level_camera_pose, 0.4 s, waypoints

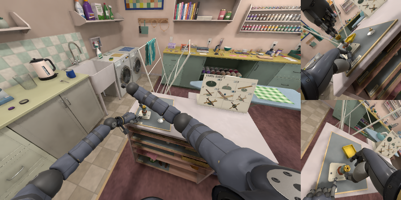R -47 498 547, -1 100 0, 59 1 81, 25, tips 15 19 124, 15 75 126, 6 43 75, -10 40 66, -21 39 60. L -114 619 474, 22 94 27, -57 35 -74, 0, tips 33 -78 95, 28 -108 123, 6 -40 64, -9 -37 59, -22 -37 54. Base. Head -17 40. Camera 630, 0 64 77, 100 0 0
R488625387499600500559501581025t500500500i500500500m500500500r500500500l500500500 L471655368522594527443535426000t500500500i500500500m500500500r500500500l500500500 B500500500 E500500

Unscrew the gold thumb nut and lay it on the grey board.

R488629386499600500559501581018t500508500i500491500m499500500 L471659368522594527443535426000t500499500i501497497l500499500 E501500
